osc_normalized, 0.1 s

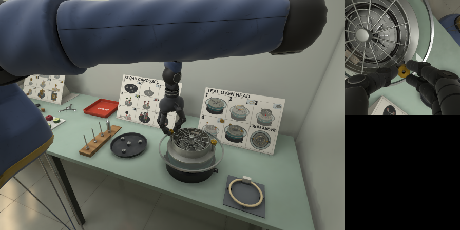R 535 -421 187, -1 0 -100, -65 76 1, 14, tips 0 -19 176, 15 16 178, -15 17 178. Base. Camera -155 -699 725, 79 31 -53, 37 -93 0

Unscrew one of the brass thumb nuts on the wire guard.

[0.000, 0.002, 0.000, 0.000, 0.001, 0.291, 1.00, 0.000, 0.000, 0.000, 0.000, 0.000, 0.000, 0.000, 0.000, 0.000, 0.000, 0.000, 0.000]
